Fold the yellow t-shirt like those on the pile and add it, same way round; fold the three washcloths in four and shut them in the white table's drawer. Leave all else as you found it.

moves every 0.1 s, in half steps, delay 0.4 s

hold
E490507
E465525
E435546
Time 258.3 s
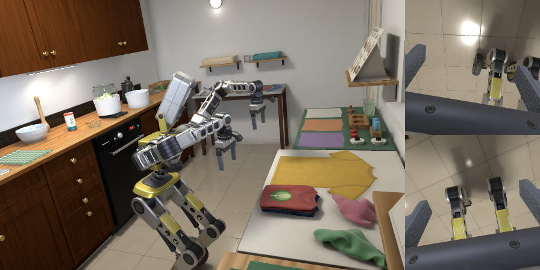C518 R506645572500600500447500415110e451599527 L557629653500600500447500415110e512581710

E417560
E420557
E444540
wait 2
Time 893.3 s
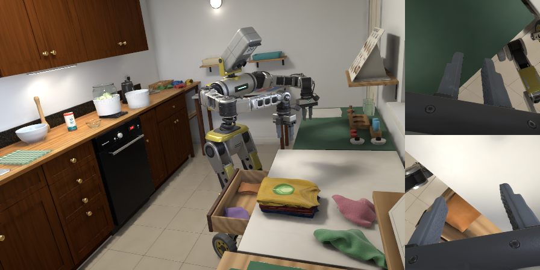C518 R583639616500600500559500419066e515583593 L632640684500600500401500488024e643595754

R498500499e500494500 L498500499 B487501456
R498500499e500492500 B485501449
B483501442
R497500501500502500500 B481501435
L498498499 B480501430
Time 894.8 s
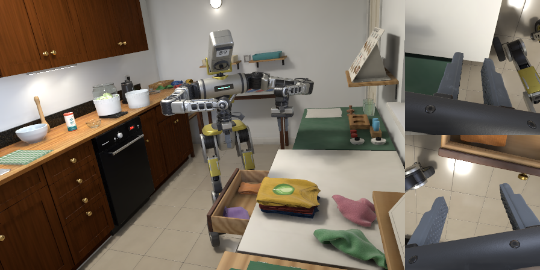C518 R511639620501600500505500400066e438582642 L589640649500600500410500544024e636594699

B483501440
B485501447
L502500500 B487501455
R502500500 B489500463
B492500472
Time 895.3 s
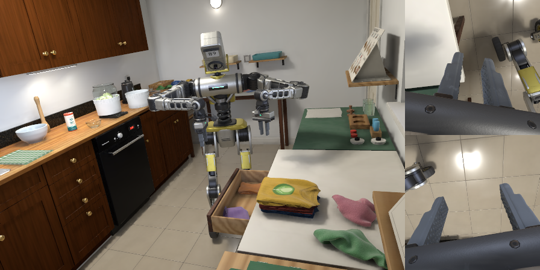C518 R476639639501600500475500403066e415582678 L560640643500600500428500570024e622594678

B494500481
B497500490
R502500499500498500500 L503502501 B497500497
B493500500
R502500499 B485500500
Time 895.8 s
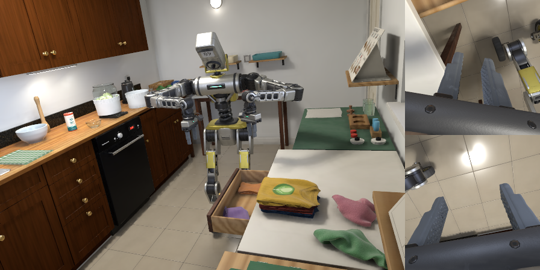C518 R461639653501600500459500409066e407582701 L544640643500600500440500580024e611594668

L501498502 B476500500
B468500500
B461500500
B454500500
B448500500
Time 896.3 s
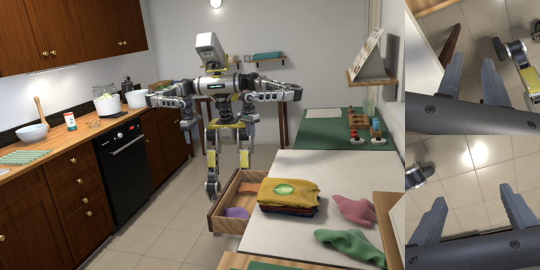C518 R461640657501600500459500409066e408582706 L544640646500600500442500581024e611594670

B444500500
B439500500
B435500500
B432500500
B431500500
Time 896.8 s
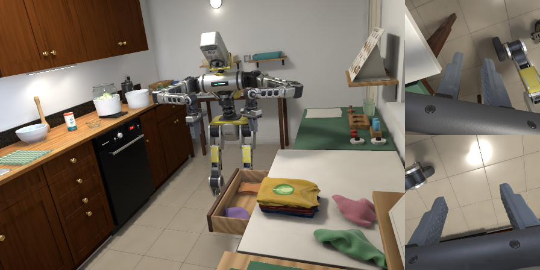C518 R468640678501600500459500409066e415582727 L551640667500600500442500581024e618594692

B430500500
B430500500
B431500500
B433500500
B436500500
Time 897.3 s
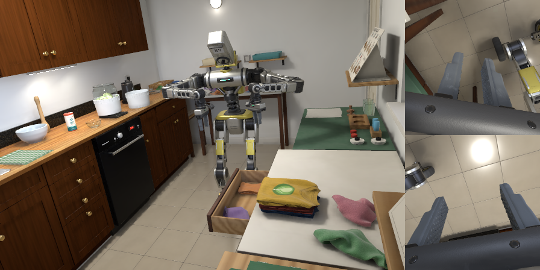C518 R480639712501600500459500409066e426582761 L562640701500600500442500581024e630594725

B439500500
B444500500
B450500500
B456500500
B462500500
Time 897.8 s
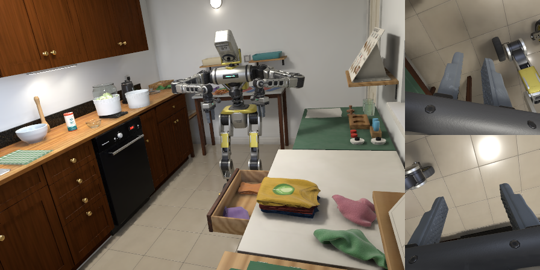C518 R492639747501600500459500409066e438582796 L574640737500600500442500581024e642594761

B469500500
B477500500
B486500500
B494500500
B499500502
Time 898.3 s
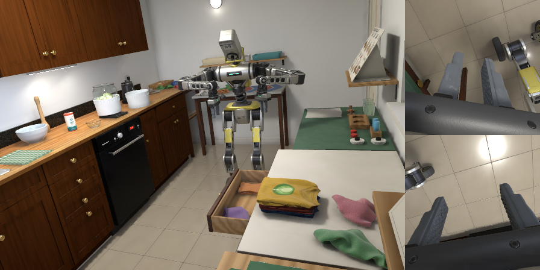C518 R500639772500600500459500409066e447582821 L583640762500600500442500581024e650594786

B502500507
B503500514
B504500521
B505501528
R502500499 L502500499 B506501534
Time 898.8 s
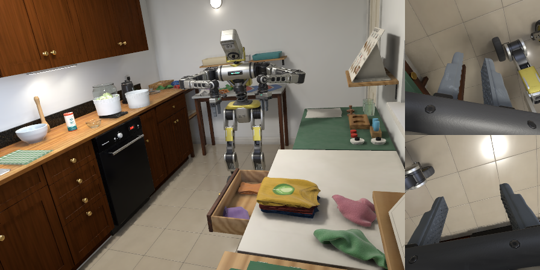C518 R502639779501600500459500409066e449582828 L585640768500600500442500581024e652594793

B507500540
B509500545
B510500551
B511501556
B512501561
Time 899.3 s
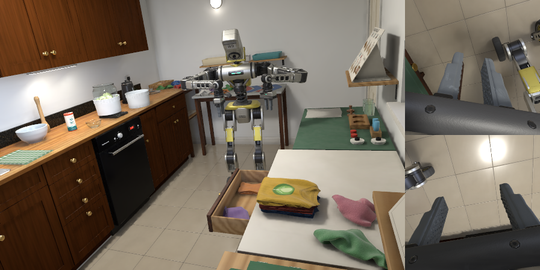C518 R511639772501600500467500406066e453582816 L594640769500600500435500576024e659594799

B512501565
B513501569
R502500500 L500500502 B514501572
B515501576
L502500500 B515501579
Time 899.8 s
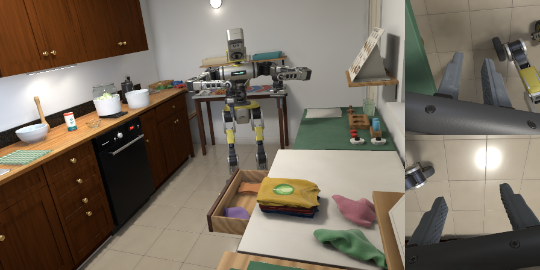C518 R531639760501600500486500401066e466582791 L614640773500600500421500561024e671594816

B516501581
B516501582
B516501583
B516501584
B516501584
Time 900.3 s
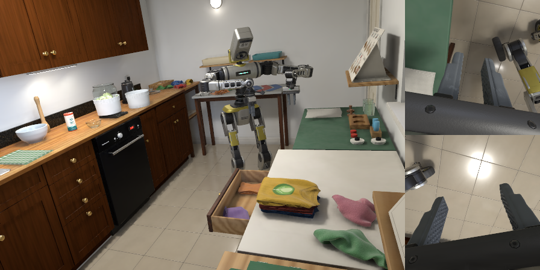C518 R564640750500600500514500401066e493582762 L639640786500600500407500537024e682594843

B516501584
B516502583
B516502582
B516501580
B515501577
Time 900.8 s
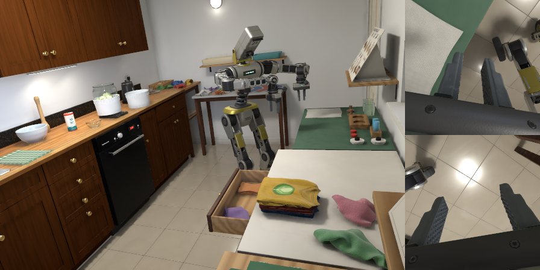C518 R602640750500600500545500410066e530582740 L662640808500600500400500506024e685594876

B514501574
B513501571
B513500567
B512500563
R499500498 L499500498 B512501558
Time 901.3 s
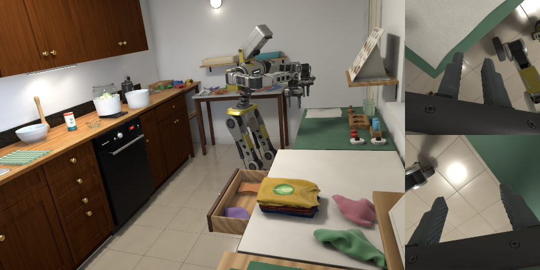C518 R637640762500600501570500428066e572582730 L677640835500600500403500475024e678594907

B511501553
B509501548
B508500543
B507500537
B506500530
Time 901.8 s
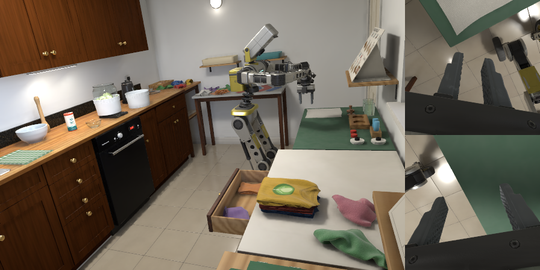C518 R662640778500600501585500448066e607582732 L682640859500600500412500452024e666594929

R499500498 L501500497 B505500524
B503500518
B502500511
B501500505
hold
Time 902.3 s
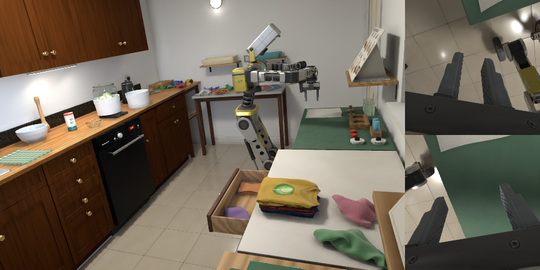C518 R675640792500600500592500462066e627582737 L682640875500600500421500439024e656594941

hold
R504502499 L507500494500504500500
R510506500 L512500489500510500500
R514508499 L517502486500514500500
R514508499 L519502483500514500508
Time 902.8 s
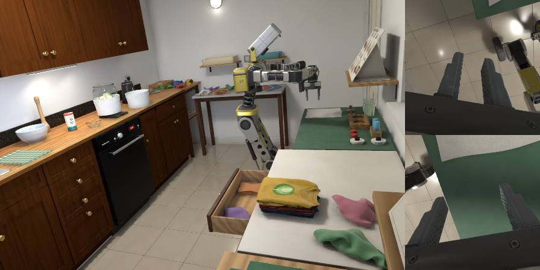C518 R677639795500600501594500465066e632582739 L682640878500600500423500436024e653594944

R515510501 L520502481500516500500
R516512500 L524502480500520500500
R518514500500498500500 L527504477500522500500
R520516499 L529506474500524498510
R520518499 L532510472500528498500
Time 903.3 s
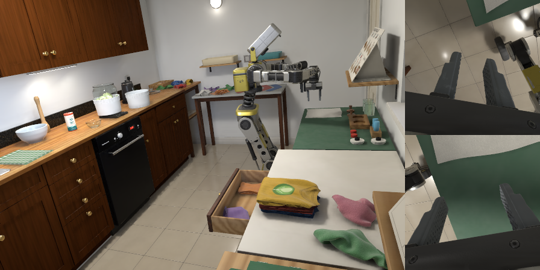C518 R680641795500600501594500465066e633583740 L685640875500600500418500443032e656595940

R520520499 L536512471500530500500
R521524501 L538512470500532500500
R521526501498500499500 L538514470500532500512
R518526500 L538516470500534500500
R516528500 L538518470500534498500
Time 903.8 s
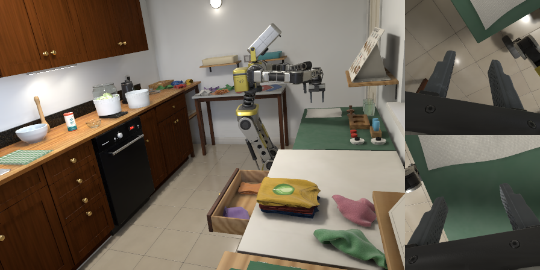C518 R685645795500600501594500466066e635585743 L693642869500600500407500463042e661597933

R516528500 L537522473500532498500
R515528501 L533528475500530498500
R513526501 L532534478500528498500
R510526500 L528538479500526498509
R510522500 L525540484500522498500
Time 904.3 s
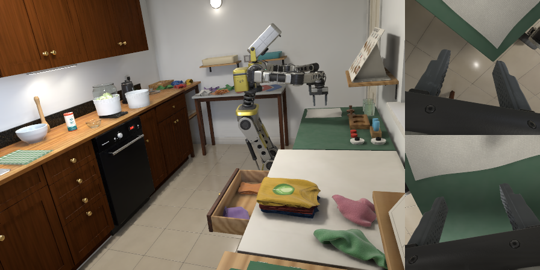C518 R690652795500600500594500466066e637589747 L703646860500600500400500493054e667598922

R508520500 L521538487500520498500
R504518501 L519534487500518498500
R504516501 L516530488500516500503
R504514501 L514526490500512500500
R502512501 L513522493500510498500
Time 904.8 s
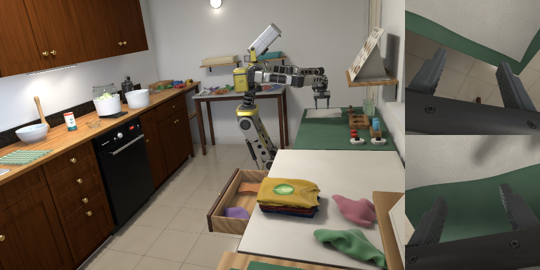C518 R694659795500600500594500466066e638592750 L711655854501600500402501519063e669601913

R500508500 L507514496500506498500
hold
R500500500
L500500500500500500500
R500502500 L500502500
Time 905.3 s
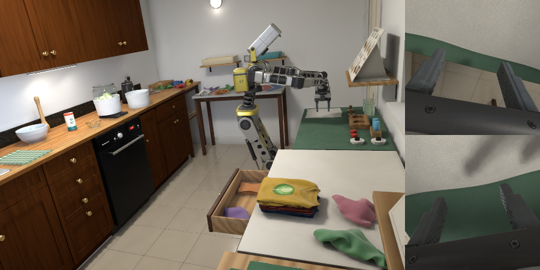C518 R695663795500600500594499466066e639595752 L715663852501600500405501532066e670603908

R500518502 L500518498500502500500
R501536504500502500500e500510508 L498536499498504500500
R499546504 L498546499
R501542504500502498500 L498542499500504500500
R499526502 L498524499
L500508500
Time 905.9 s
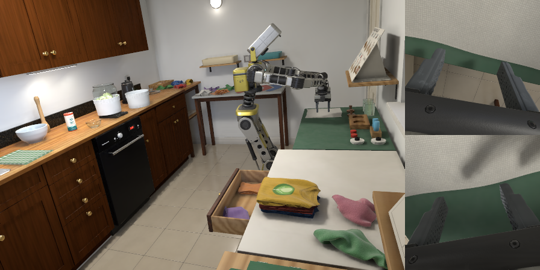C518 R695665795501600500594499466066e639596752 L716665851501600500406501534066e670604907

hold
L500500500
hold
R500502500 L500502500
R500506500 L500506500
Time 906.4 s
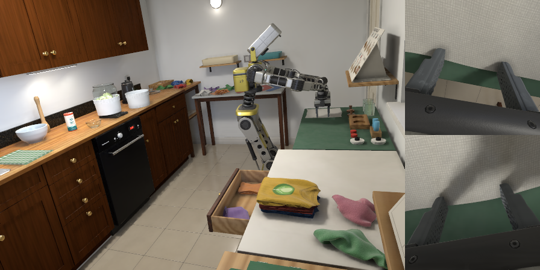C518 R695673796501600499594499465066e639599754 L715673851501600499407501536066e669608906

R500508500 L500508500
R500508502 L500508500
R500508502 L500508500
R500508500 L500506500
L500508500
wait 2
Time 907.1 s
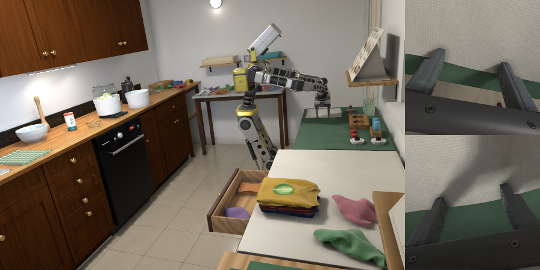C518 R695675796501600499594499465066e639600755 L715675851501600499407501536066e669608906

R502508500500500500494 L502508500500500500494
R504508499 L503508497
R509508496500502498494 L507506496500500498489
R509508496 L509506496
R511508493500500498494 L510508498498500499494
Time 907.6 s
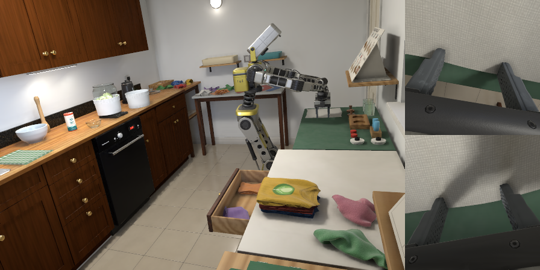C518 R695675796501600500594499465066e639600755 L715675851501600500407501536066e669608905

R513508493 L512508497
R513508493500500498493 L512506497500500498493
R513508493 L514506497
R513508493500500498493 L511506495500500498493
R513508493 L511506495
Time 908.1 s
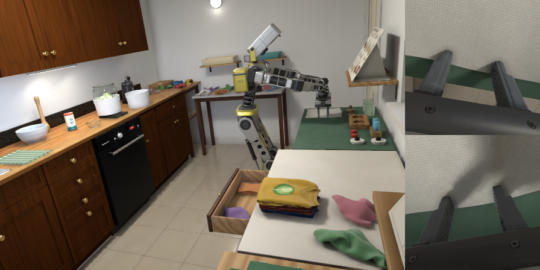C518 R696675796500600500593500465049e639600756 L716675850500600499407500536049e669608904

R510508498500500498494 L511506495500500498493
R510508498 L510506498
R509508496500500498493 L510506498500500498494
R511508495 L512506497
R511508495500500498494 L512506497498500499493
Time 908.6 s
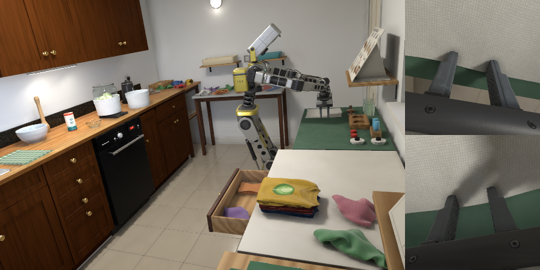C518 R698675795500600500593500464031e640600757 L718675850500600500407501536030e669608901

R513508495 L514506497
R511508495500500498493 L513506495500500498493
R515508494 L513506495
R513508495500500498486 L511506495500500500487
R515506494 L513506495
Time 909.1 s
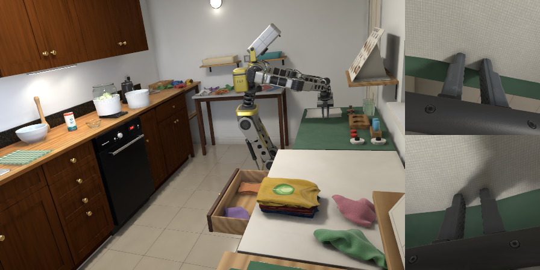C518 R699675794500600500593500464020e640600758 L720675849500600499407500536019e670608900

R513506493 L509506496
L508508498
R505508497
hold
hold
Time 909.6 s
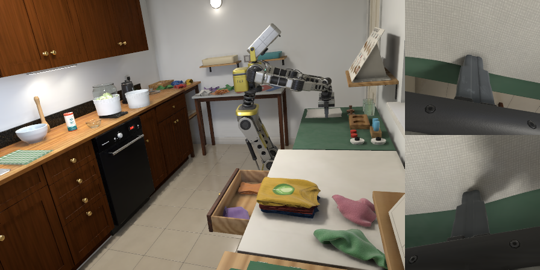C518 R701675794500600500593500464000e641600760 L722675848500600500407500536000e670607897

hold
R503510497 L504508499
R501514498 L502510500
R498514499 L498512500
R496516501 L496514501
R492516502 L492516502
R488518503 L489516505
R484518504 L485518506
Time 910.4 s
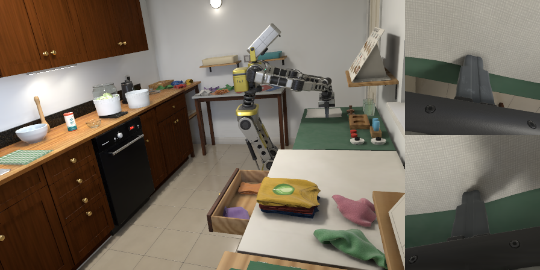C518 R701675793501600500593499464000e641600760 L722675848501600500407501536000e670607897

R481518505 L481518507
R477518506 L477518508
R473520509 L473520509
R471520509 L474520511
R471518509 L476520510
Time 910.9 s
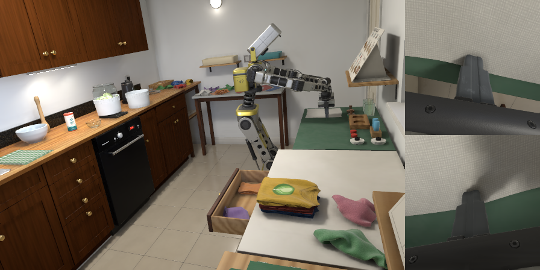C518 R701675793503600500593497464000e640600758 L722675848503600499407503536000e670608899

R473518509 L476520510
R475518508 L476520510
R477518508
hold
hold
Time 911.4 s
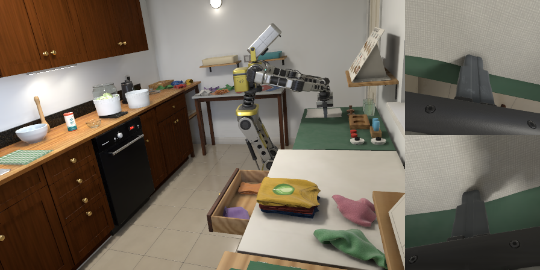C518 R699675794504600499593496464000e639600756 L720675849503600498407504536000e669608902

R479514507502500508500 L482516509
R477508508 L480510509504498507500
R479502507502502508500 L480504509504496507500
R485494506502504508500 L485498506501496506500
R488486503501504506500 L489490505501496506500
R492480500503504503500 L491480504501496504500
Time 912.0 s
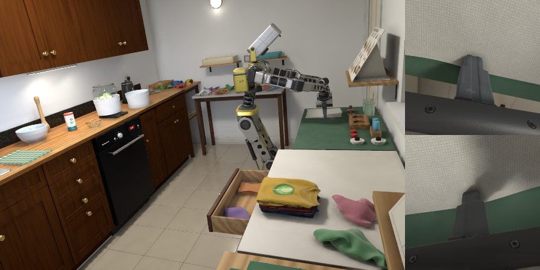C518 R698675794503600499593496464000e639600755 L719675849503600498407504536000e669608903

R492478500503504503500 L493476504501496504500
R490474500501506504500 L491474504503494503500
R487470499499510502500 L489470507502488501500
R484464494499514502500 L486464510500480500500
R479458491500518500500 L484460512500476500500
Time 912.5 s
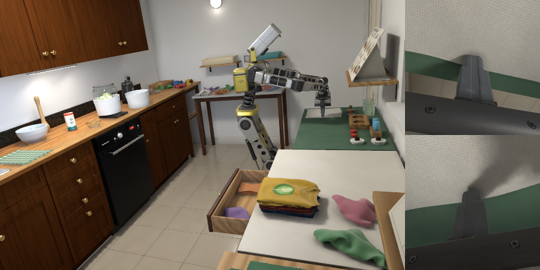C518 R694672795499600501592501462000e638600754 L715673851499600500406499533000e669608905

R474454488500520500500 L482456513500476500513
R471452482500520502500 L479450515500474500500
R468450479500520502500e482468461 L478448520502474501500
R467448475498520500500e477466458 L476448520502474501500
R462450472498522500500 L472452521500472500508
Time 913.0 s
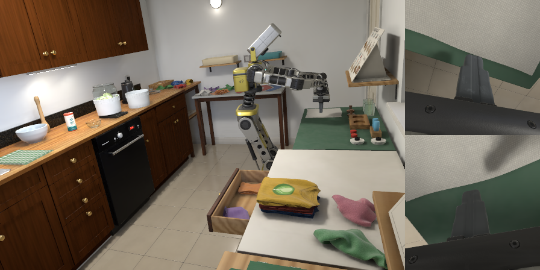C518 R690663794497600501588503452000e637596749 L712664853498600501402498520000e669605910

R460456473500522502500 L470456522500470500500
R460462473500524502500 L468462520500470502500
R460468471499524502500 L465466519502468501500
R458470471498526500500 L462472520502468500509
R458472471500526500500 L460474520500468500500e487488532
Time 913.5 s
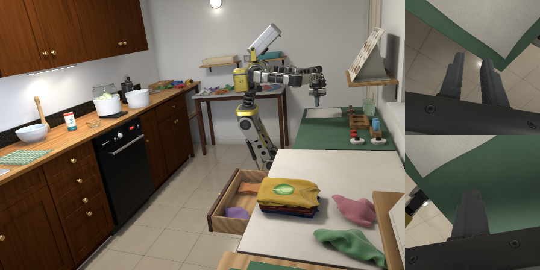C518 R681649788497600501576502435000e631588738 L706650858498600501400498494021e667601918

R458476471500524502500 L460476520500470502500
R460480473499520502500 L461478518500472500500
R463484474498518500500 L463484515500474500500e488484526
R465486476500518500500 L465486515502478501500e490478525
R468488477500516500500 L468486514500480502508e489480523
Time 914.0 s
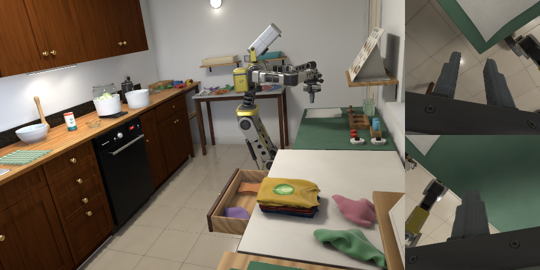C518 R670640781497600501559502419000e622585728 L696641864498600501406498465030e664599927

R472490478500514502500 L470490513500482500500e488490519
R475490481500512502500 L474492512500484500508
R477492481498510500500 L476492510500486502500
R478494485498508500500 L478494510500488502500
R487496491500506500500 L485496506
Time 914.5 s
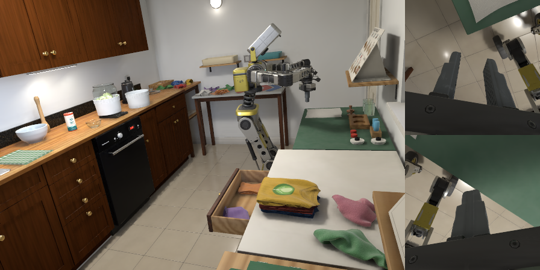C518 R661636774497600501545502411000e612582721 L687636868498600501416499446030e661594934

L494500501500498500500
R500502500
hold
hold
R500500500
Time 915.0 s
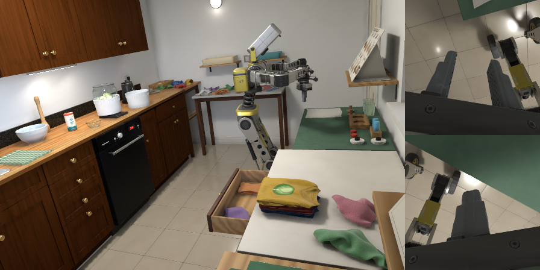C518 R654634770497600501536502407000e605582717 L680634871497600501424499435039e658594938

B500500499
B499500495
B498500490
B497500484
B496500479
B495500474
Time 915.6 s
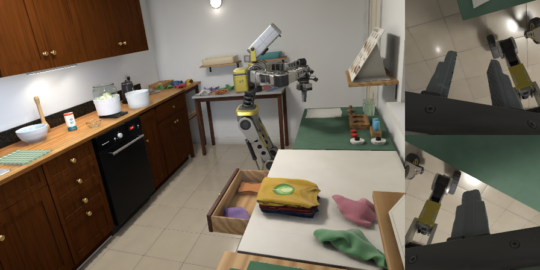C518 R654634769497600501535502406000e605582717 L680634871497600501424499435039e659594938

R498500499 B494500469
B493500463
B492501458
L501500497 B491501454
B490500450
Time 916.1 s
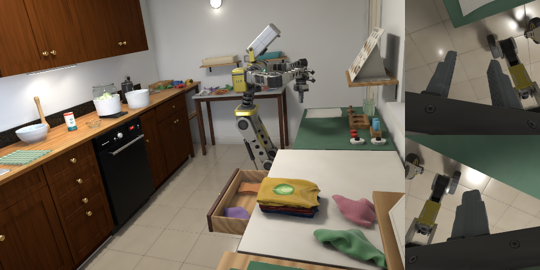C518 R646634764497600501528502404000e595582716 L680634863497600501419499441039e663594932

B490500445
B489501441
B488501437
B487501434
R499500498 B487501430
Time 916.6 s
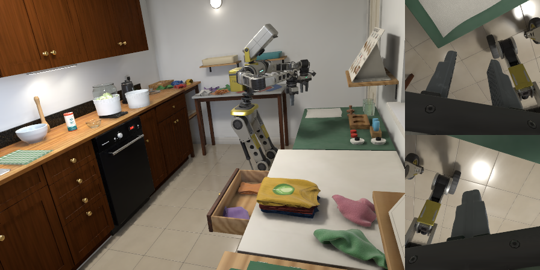C518 R627634755497600502511502401000e570582716 L678634846498600502410499456039e672594918

B487501427
B486501425
B485501423
B485501420
B485501418
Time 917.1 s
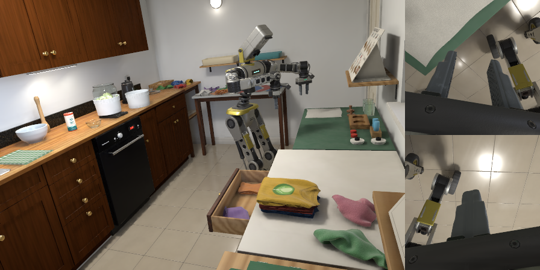C518 R597634747498600502486502401000e533582723 L669634823498600502402499479039e682594895

R500500500 B484501417
B484501416
B484501415
B484501414
B484501414
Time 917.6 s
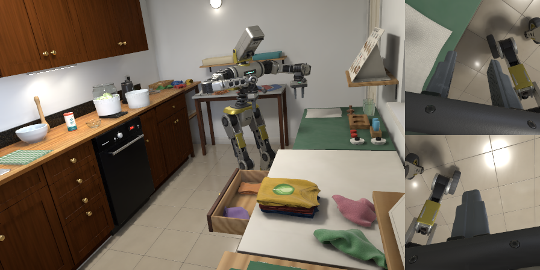C518 R561634748499600503457502410000e493582744 L652634799499600503400499510039e686594864

B484502414
B484502415
L500500500 B484501416
B484501418
B485501419
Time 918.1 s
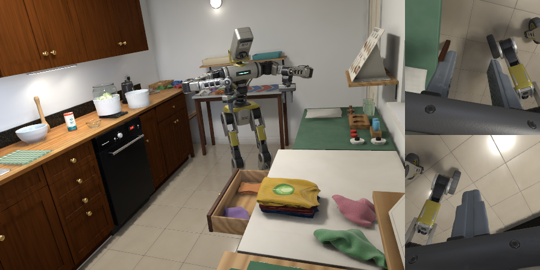C518 R523634761500600503430502428000e458582779 L626634780500600503409499541039e679594831

B485501421
B485501423
B486501426
B487501429
B487501432
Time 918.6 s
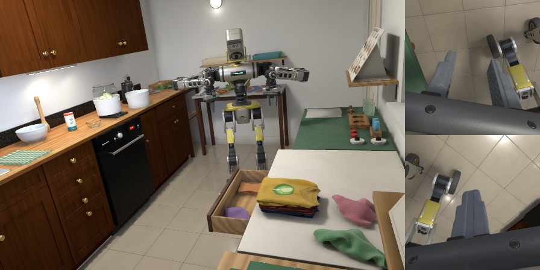C518 R493634785501600503411502454000e436582823 L597634771501600503426499567039e662594802

B488501436
B489500439
B489500443
L500500500 B490500447
B491501452
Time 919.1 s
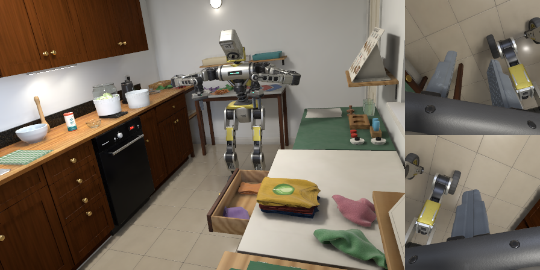C518 R474634812502600503402502479000e430582865 L570634771501600503447499585039e641594783

R502500499 L502500499 B492501456
B492500461
B493500466
R500500500 B495500471
L502500499 B496500476
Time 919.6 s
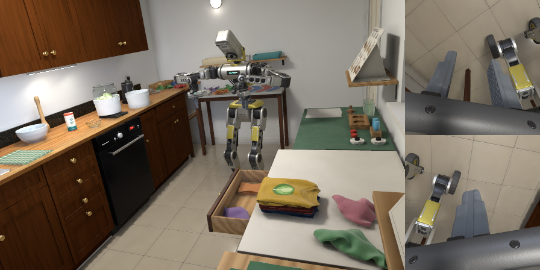C518 R465634835502600502400502500000e432582897 L551634775502600502465499594039e622594772

B497500482
R500500497 L503500500 B497500487
B498500493
R500500500 L500500500
hold
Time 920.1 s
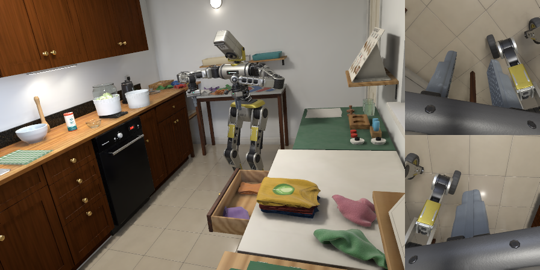C518 R462634849502600502401502511000e437582915 L540634779502600502476499597039e610594768

hold
hold
B501500500
B506500500
B515500500
B525500500
